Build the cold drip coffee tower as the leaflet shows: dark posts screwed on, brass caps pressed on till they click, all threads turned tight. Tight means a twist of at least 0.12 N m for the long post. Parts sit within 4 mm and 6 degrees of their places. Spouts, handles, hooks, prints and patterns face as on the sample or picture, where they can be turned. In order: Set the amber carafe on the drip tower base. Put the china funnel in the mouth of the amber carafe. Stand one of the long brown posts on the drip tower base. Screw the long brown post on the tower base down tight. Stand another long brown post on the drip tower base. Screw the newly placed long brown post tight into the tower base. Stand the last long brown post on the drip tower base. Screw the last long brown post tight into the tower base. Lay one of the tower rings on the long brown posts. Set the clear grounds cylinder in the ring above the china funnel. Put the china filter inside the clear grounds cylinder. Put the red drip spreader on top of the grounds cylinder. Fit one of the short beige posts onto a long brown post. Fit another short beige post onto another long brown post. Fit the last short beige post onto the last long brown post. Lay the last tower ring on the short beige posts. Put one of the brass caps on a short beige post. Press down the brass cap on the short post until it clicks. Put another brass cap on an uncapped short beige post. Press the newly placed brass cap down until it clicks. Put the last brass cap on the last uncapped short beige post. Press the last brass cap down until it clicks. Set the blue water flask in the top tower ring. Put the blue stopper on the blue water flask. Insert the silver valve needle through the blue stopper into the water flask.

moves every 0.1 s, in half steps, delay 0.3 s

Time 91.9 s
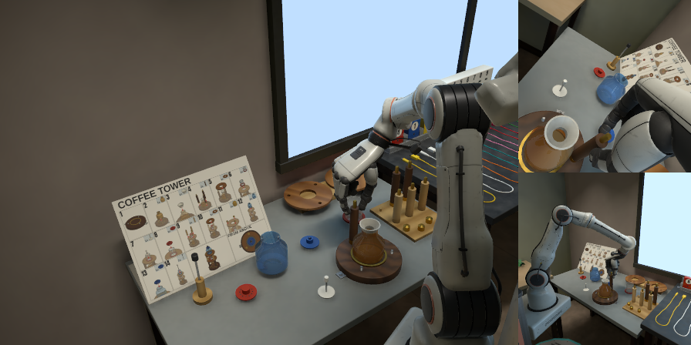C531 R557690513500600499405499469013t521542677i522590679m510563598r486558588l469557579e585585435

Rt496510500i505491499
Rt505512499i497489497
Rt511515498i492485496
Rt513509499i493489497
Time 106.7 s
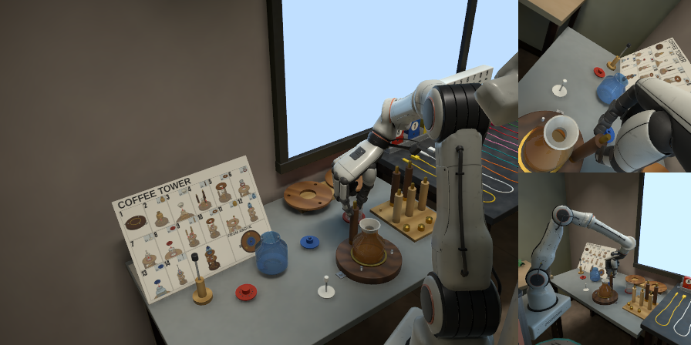C531 R557691513500600499405499469005t513548677i530584679m509563598r486558588l469557579e585585435

Rt503500500i498501500
Rt502497500i500504500
Rt502496500i500505500
Rt497497499i503503499
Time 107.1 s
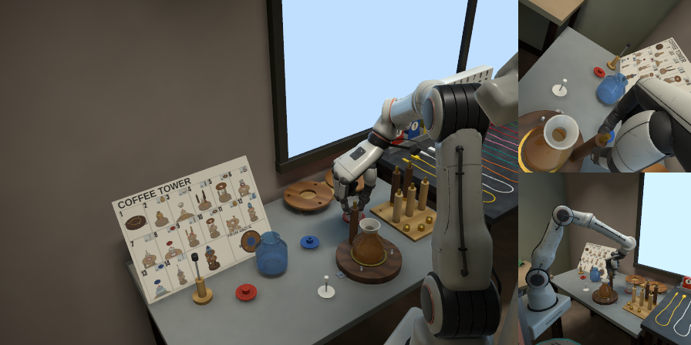C531 R557691513499600499405499469008t520546677i522586679m510563598r486558588l469557579e585585435

Rt490501499i510500500
Rt484506500i514495500
Rt485508500i513492500
Rt493509500i506491500
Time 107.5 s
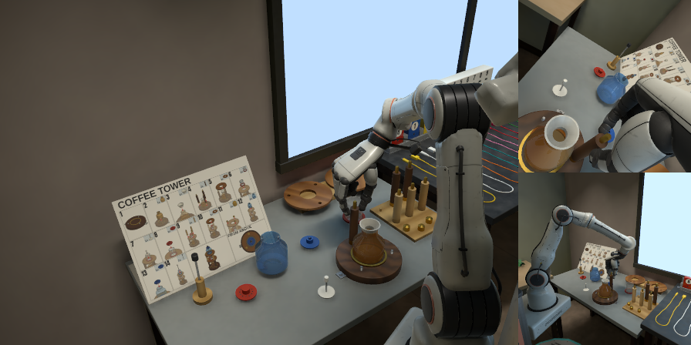C531 R557691513500600499405499469014t519542677i524590678m510563598r486558588l469557579e585585435

Rt504511499i499489498
Rt511514498i494486496
Rt511514498i493485495
Rt513508499i494489496
